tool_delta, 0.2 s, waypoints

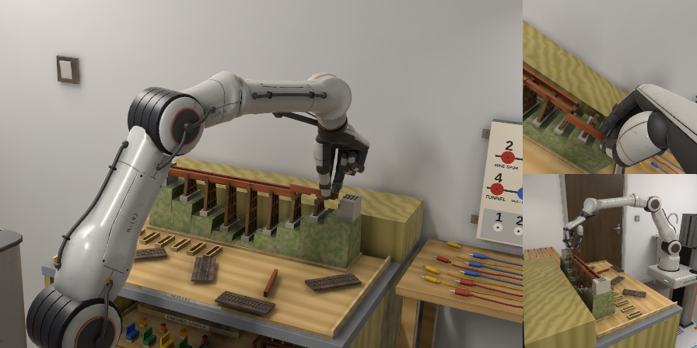R 174 537 1592, -1 100 6, 41 -5 91, 2, tips 21 54 176, 34 77 178, 9 78 178, -15 61 80, -31 60 72. Base. Camera 1597, 1 30 95, 100 -3 0

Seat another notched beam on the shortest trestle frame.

R500503500500500500498t501518493i498491497m499491495r500500500l501500500 B500500500
